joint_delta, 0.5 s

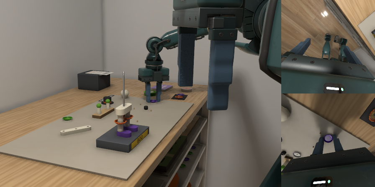R joints 76 106 -97 100 -90 69 -108, 266 -582 869, 1 0 -100, -98 -21 -1, 30. L joints 105 51 -81 123 -71 102 -105, 348 181 1085, 0 0 -100, 0 -100 0, 110. Torso joints 392. Base. Camera 471 535 1165, -13 -96 -24, -99 14 0

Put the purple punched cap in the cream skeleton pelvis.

R510502578578496586578494 L500500500499500500499500
